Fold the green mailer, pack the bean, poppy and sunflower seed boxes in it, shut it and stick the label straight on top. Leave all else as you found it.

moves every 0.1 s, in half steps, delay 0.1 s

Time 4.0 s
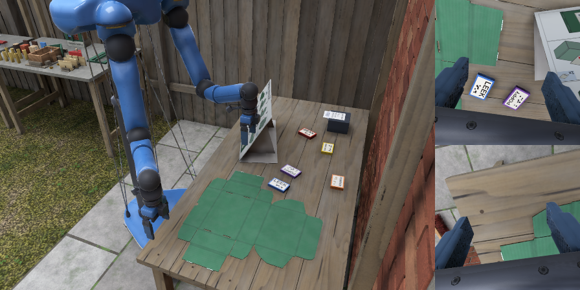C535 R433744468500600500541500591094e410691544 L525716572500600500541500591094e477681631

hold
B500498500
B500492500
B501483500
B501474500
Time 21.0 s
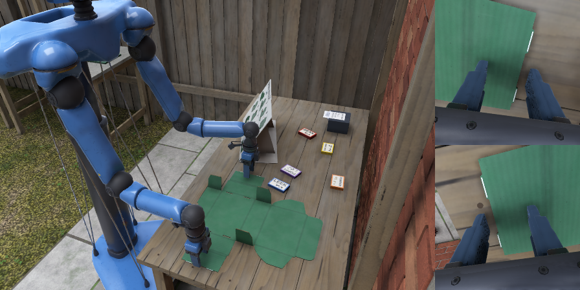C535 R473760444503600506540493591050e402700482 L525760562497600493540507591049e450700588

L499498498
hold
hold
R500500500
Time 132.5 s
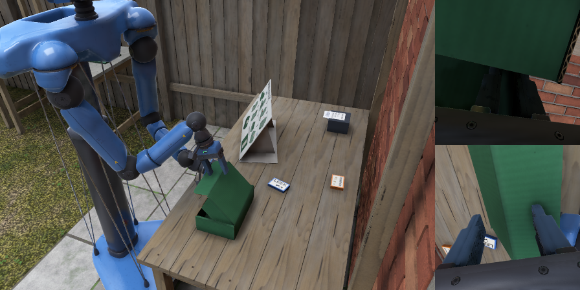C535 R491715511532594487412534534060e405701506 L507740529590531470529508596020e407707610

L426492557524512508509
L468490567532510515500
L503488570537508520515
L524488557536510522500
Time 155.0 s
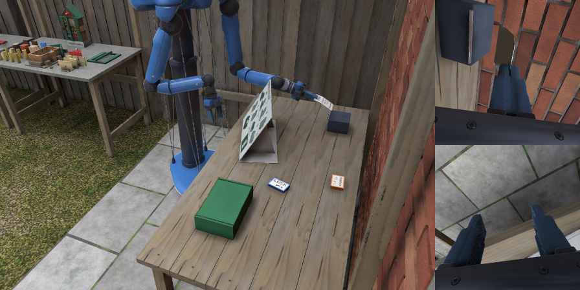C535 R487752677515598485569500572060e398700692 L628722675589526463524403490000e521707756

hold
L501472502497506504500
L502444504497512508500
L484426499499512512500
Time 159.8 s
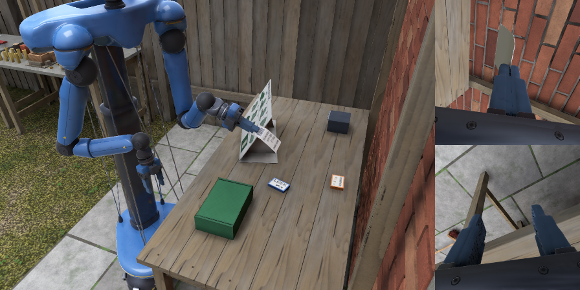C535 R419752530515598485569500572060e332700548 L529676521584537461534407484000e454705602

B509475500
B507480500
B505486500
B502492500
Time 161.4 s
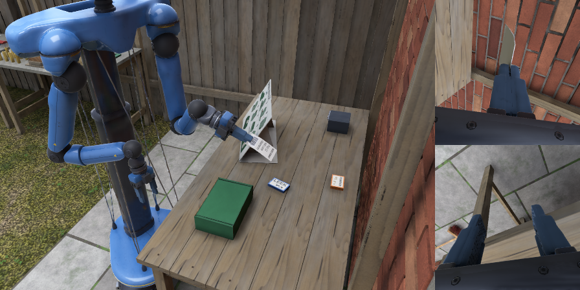C535 R417751516517598485565500576060e327700536 L522679511584538461535408484000e447705590

R563476420496460497497 L452584506501498506500
R569472414496458497500 L450590507501498506500
R572470415495458498500 L451590504503498505500
R573468417494458496500 L448588494504498504500
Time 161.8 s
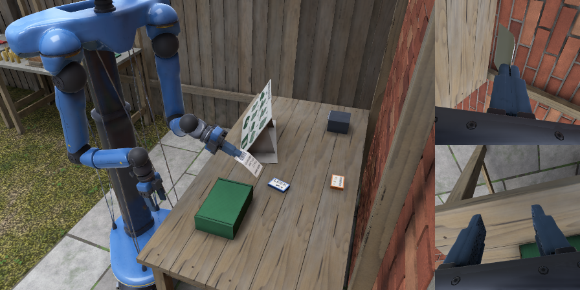C535 R431745498522597489540501592057e345706540 L511698512583542463539409485000e441708601

R573468422496458496500 L445586483504498504500
R577466426498456496500 L444582472504498507500
R582464430498454496496 L446578467504496509500
R586462439498452496500 L459560471504498507500
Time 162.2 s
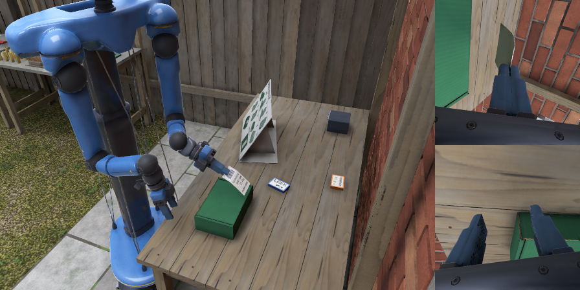C535 R447738481527596496508502600053e367708529 L499716508582547466543412483000e439708605

R590462453498448496500 L472540480503498505500
R593466472496446497500 L484520490
R589474491496444500497
R585482505496442502500
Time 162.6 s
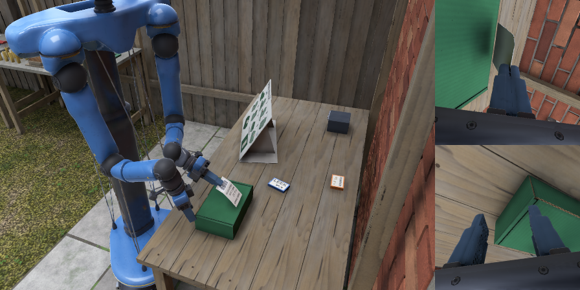C535 R468731472529596506468504594050e388703514 L493724504581550468546413482000e439708601

R579488515497442504500
R572494520496444506500
R566498521495444507500
R563502523493444508500
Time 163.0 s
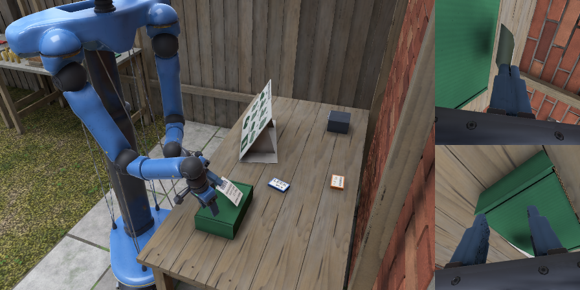C535 R485729475520597515430504571050e405694506 L493724504581550468546413482000e439708601

R558506523494446510500
R545504518497456508500
R529502510497470504500
R513502505498486501500
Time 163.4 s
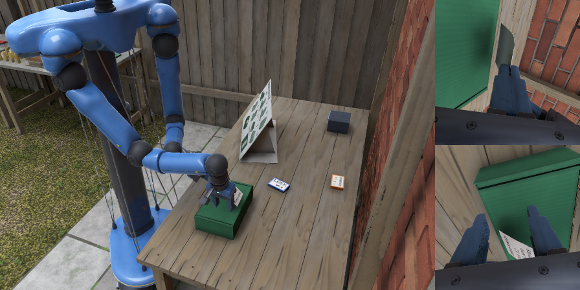C535 R496730479507598516409500540050e420683504 L493724504581550468546413482000e439708601

R503500501
hold
hold
hold
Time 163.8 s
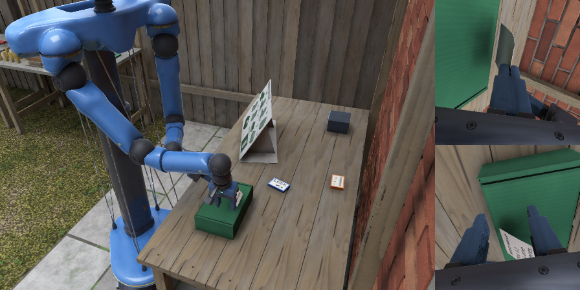C535 R497730479507598516407500537050e422681504 L493724504581550468546413482000e439708601

hold
R506506513496500502491 L500500500500502500500
R510510524493500504500 L496504502500504500500
R506506517 L493516504
L489526505500502500500
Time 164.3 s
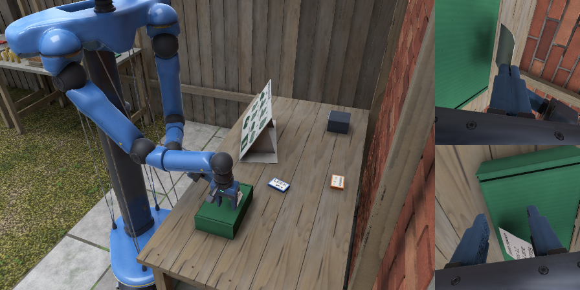C535 R499731482505599514407500537046e423681506 L493724504580550467546413481000e439708602

R500500500 L487528506
L485526505
L483526506
R502500504498500501483 L483528506
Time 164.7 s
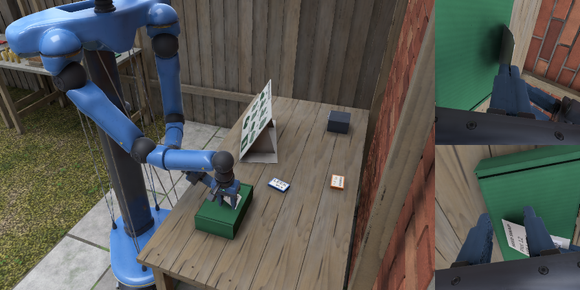C535 R499731482505599513407500537041e423681506 L490730505580550466546413481000e438708605

R509508522494502501500 L486530507
R518518540488502504468 L489528505
R520524548487502506500 L491528504
R520524548487502506460 L493526504
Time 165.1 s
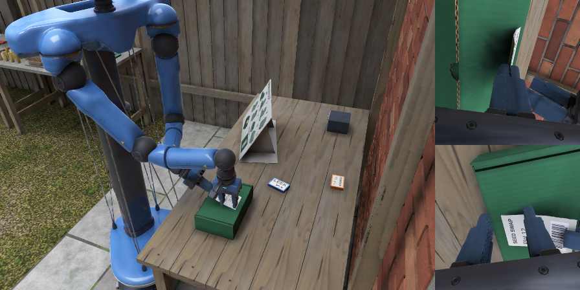C535 R501734487504600508408500538041e424681509 L487737506580550466546413481000e438708606

R516530546488500504500 L496520502
R511536539492500502500 L500512500
R504532527 L500506500
R501524515 L500502500
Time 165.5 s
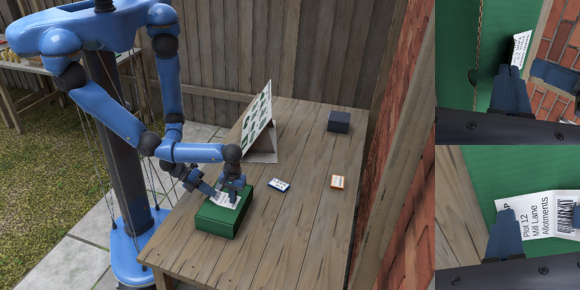C535 R504741497500600500408500539000e427681516 L486741507580550466546413481000e438708607

R500520509
R499518503
R498514501
R498512501
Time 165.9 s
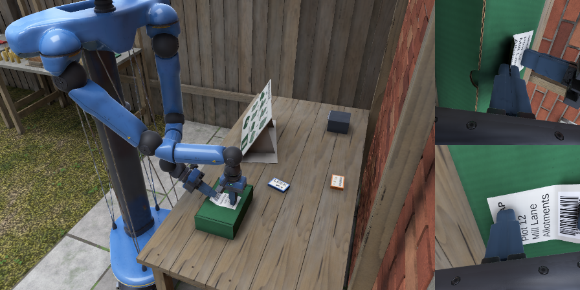C535 R505745499500600500408500539000e427681517 L486742507580550466546413481000e438708607

R498512501
hold
hold
L500500500501500502514
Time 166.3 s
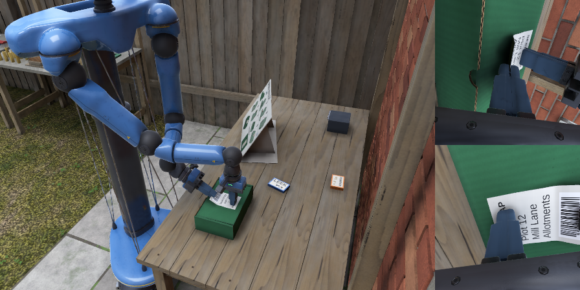C535 R505745499501600500408501539000e427681517 L486742507580550466546413481000e438708607

hold
hold
hold
hold
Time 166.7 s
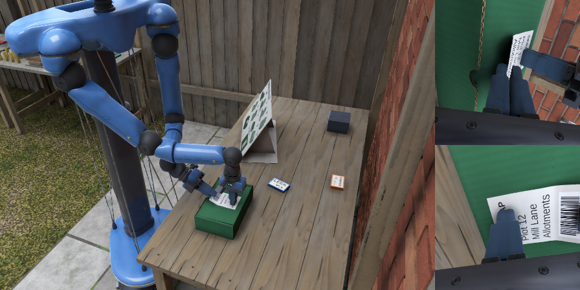C535 R505745499501600500408501539000e427681517 L486742507580550466546414481012e438708607

hold
L491498504
L472492512502500499500
R498506501 L468484534502500499503
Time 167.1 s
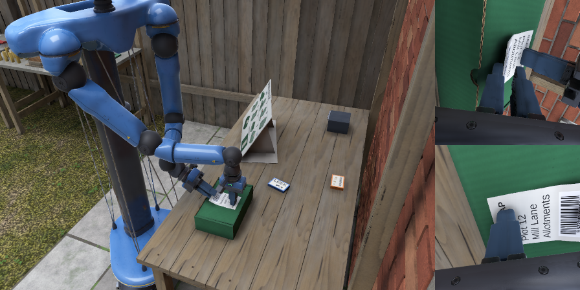C535 R505745499501600500408501539000e427681517 L485741507580550466547414481014e438708607

R496496502 L482478563
R487488504 L495474580500500500506
R472484512 L501472587
R465490515 L507468586501500502514
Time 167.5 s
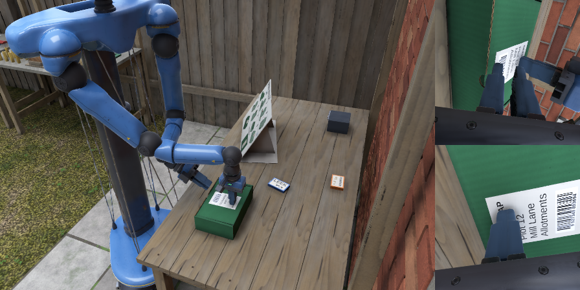C535 R503744499500600500408500539000e425682517 L481737520580550467546414480014e439707619

R463502516 L515462580502500504500
R471512510 L520460577502498504508
R487518504 L522462576502498504500
R496518502 L522466567502500504504
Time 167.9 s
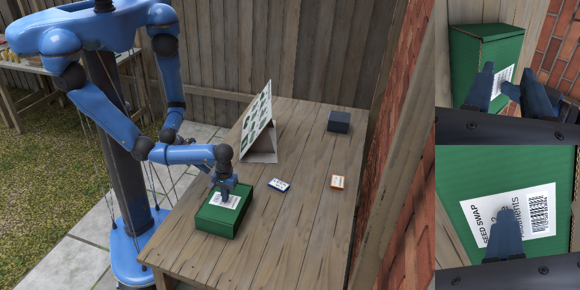C535 R496744503501600500408500539000e418689520 L483729538578553467548415479036e438704637

R500512500 L518474549502500504500
R500512500 L510486529
L505494511
R498506501
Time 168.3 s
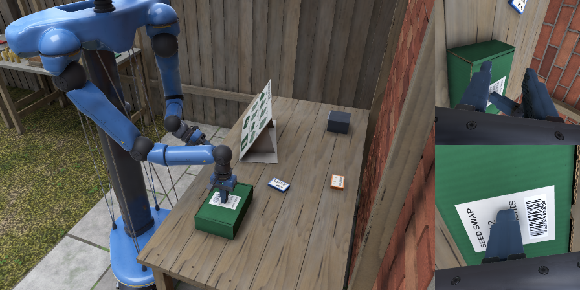C535 R496745503501600500408501539000e418689520 L487723550577555467551417478040e435699648

R495494503
R486486507
R472484512
R465494515
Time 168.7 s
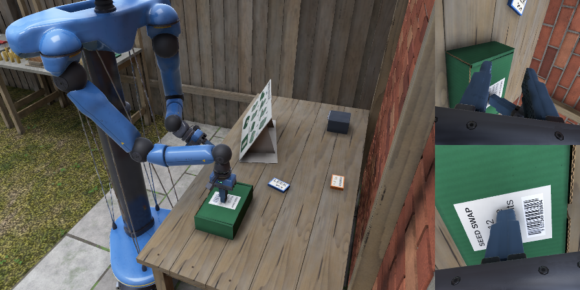C535 R495744503500600500408500539000e416690520 L487723550577555468551417478040e434699648

R465504515
R474510511
R489516505
R498516501
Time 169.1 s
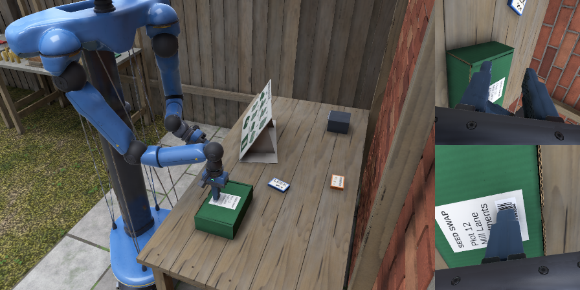C535 R487744506500600500408500539000e409695522 L487723550577555468551416478040e434699648

R498512501
hold
R500510500
hold
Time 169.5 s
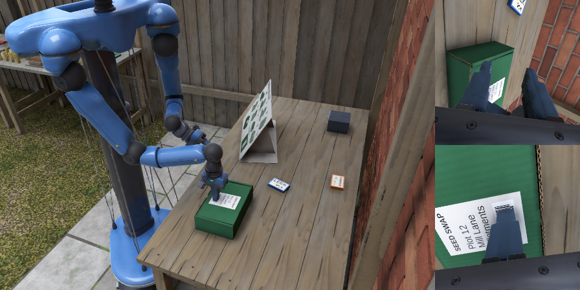C535 R487746506501600500408501539000e409695522 L487723550577555468551416478040e434699648

hold
hold
hold
L504502498
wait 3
R496482497500502500518 L502500499500500500530
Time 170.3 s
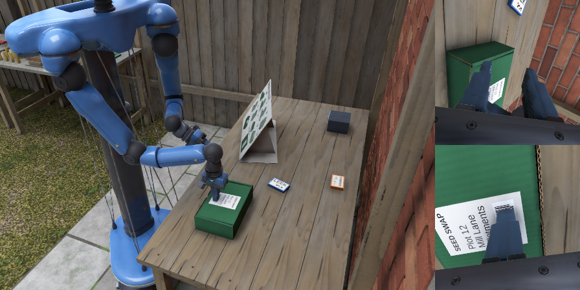C535 R487746506501600500408501539000e409695522 L487723550577555468551416478040e434699648

R493456490499506498535
R482444460500518491500
R466446432499530485540
R456452417497536481540
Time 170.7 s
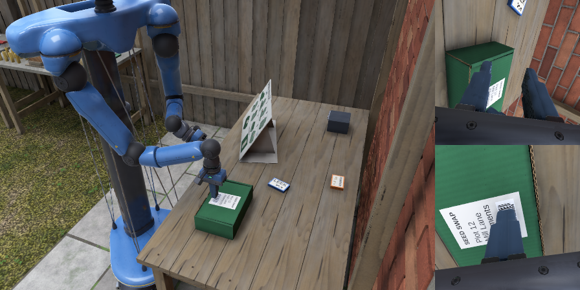C535 R485738503504600499411503545005e407696521 L488723550577555468551416478040e434699648

R453456414497538481540
R455458413497538481530
R458460416498538483522
R467470434497530486500
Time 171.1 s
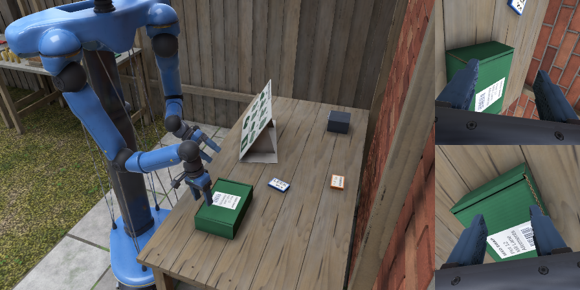C535 R475728484518598495429517568062e397700517 L487723549577555468550416478070e434699648

R478478455497520490500
R488488477498510496500
hold
hold
